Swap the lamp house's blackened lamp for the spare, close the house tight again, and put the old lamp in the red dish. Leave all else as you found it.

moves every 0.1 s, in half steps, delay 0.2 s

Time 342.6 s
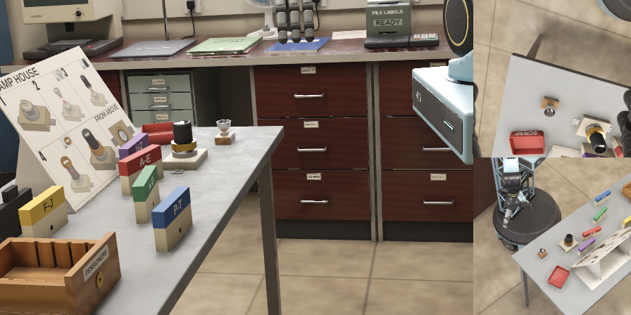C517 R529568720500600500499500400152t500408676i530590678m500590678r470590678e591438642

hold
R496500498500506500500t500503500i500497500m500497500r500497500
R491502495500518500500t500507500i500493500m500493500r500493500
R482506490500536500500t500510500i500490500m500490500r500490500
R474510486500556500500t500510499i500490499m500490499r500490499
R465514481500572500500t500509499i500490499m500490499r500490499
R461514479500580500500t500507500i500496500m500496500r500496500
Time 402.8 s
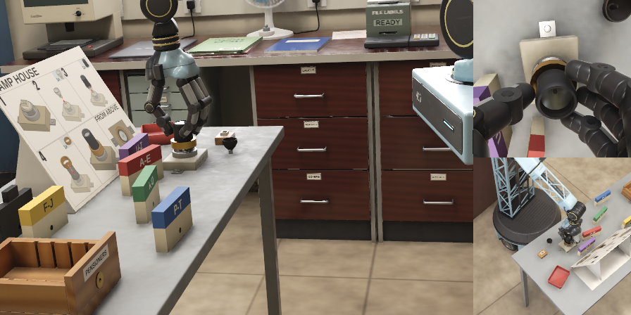C517 R460612682507600498593493463046t500468676i530523676m500537679r470523676e555484680

Rt500491500i500511501m500507500r500511501
Ri500507500m500503500
Ri500503500m500499500r500503500
R500504500m500498500
R502516501500500504500m500497500
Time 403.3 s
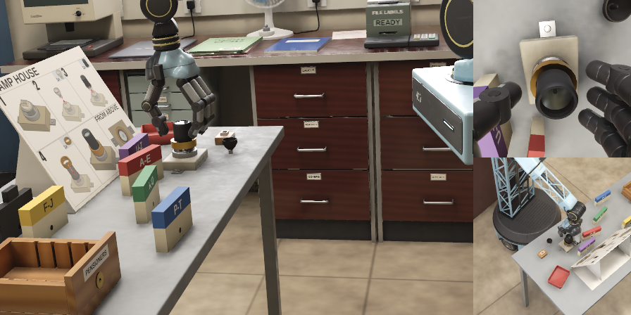C517 R460612682507600498593493463071t500454676i530544678m500549678r470544678e555484680

R503528504502500508500
R504532505504500509500m500498500
R503528504502500508500
R502516501
hold
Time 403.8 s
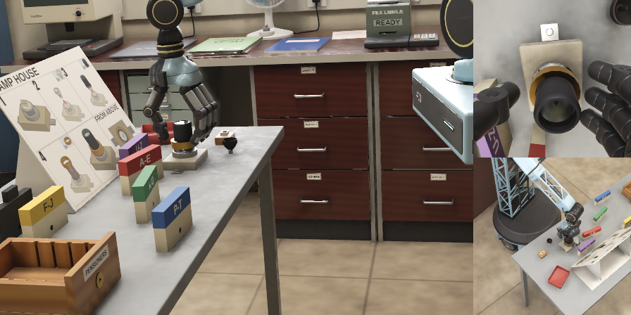C517 R460617682502600499593498463069t500453676i530545678m500546678r470545678e556485681

hold
Rt500501500
Rt500504500i500496500m500496500r500496500
R499500502502500501500t500507500i500493500m500492500r500493500
Rt500510500i500490500m500490500r500490500
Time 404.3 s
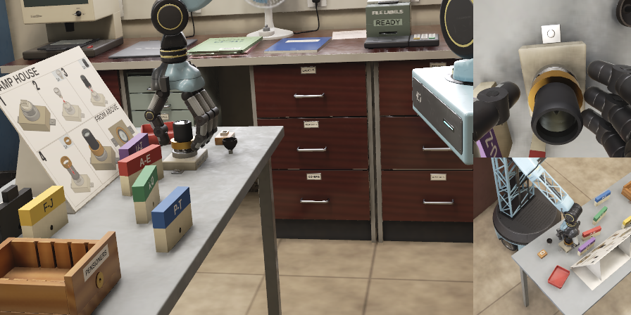C517 R461619683500600500593500463068t500453676i530545678m500545678r470545678e557485682

Rt500512500i500489500m500499500r500489500
Rt500508500i500493500m500499499r500493500
R498500499500506500500t500502499i500501500m500497499r500501500
R500500500500532500500t500506498i500500499m500492499r500500499
R502498501500560500500t500512496i500497498m500488498r500496498
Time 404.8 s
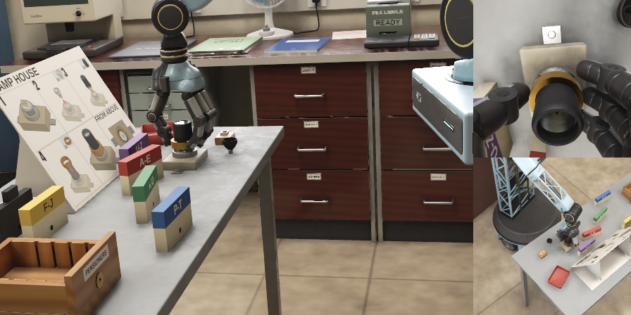C517 R460619683500600500593500462054t500465676i530532678m500542678r470533678e557485682

R502498501499582502500t500513496i500495498
R500500500499592502500t500515496i500492499m500484498r500491499e481474472
R500498500500596500500
R498498499500596500500m500483498
R499498497502596501500m500482497r500491498
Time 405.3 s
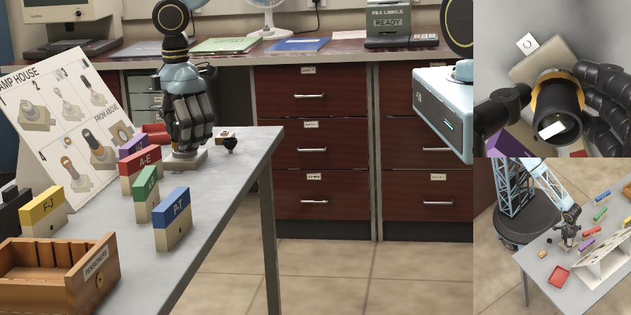C517 R461619683500600500551500414051t500468675i530527676m500542678r470533677e553480676

R499498497502596501500e477476462
R496498498502598501500
R496498500501600503500
R494498499501600503500
R494498499500600500500
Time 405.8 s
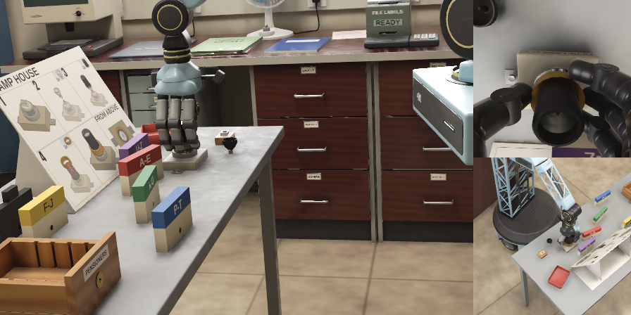C517 R463619682500600500465500406051t500468675i530525676m500542679r470533678e548473667

R493498501500602500500
R492498502502602501500
R492498502502602501500
R492500502502602501500
R493500505502604501500t500516496m500485497r500495499e471492461
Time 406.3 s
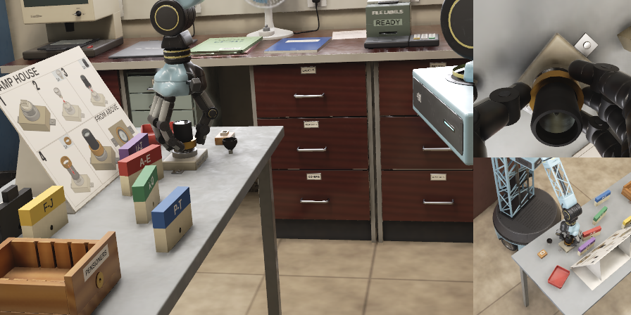C517 R462619681500600500404500471051t500466675i530525676m500541679r470531677e540468655

R493500505502606501500
R493500508500606500500
R493500508500606500500
R495500509502606501500
R495500509502606501500
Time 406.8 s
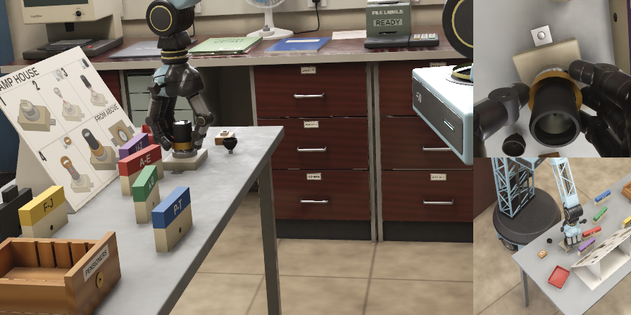C517 R461619680500600499422501562051t500465676i530525676m500539678r470530677e532466644

R497500510502606501500
R497500510502606501500
R500500509502606501500
R500500509501606498500
R500500509501606498500
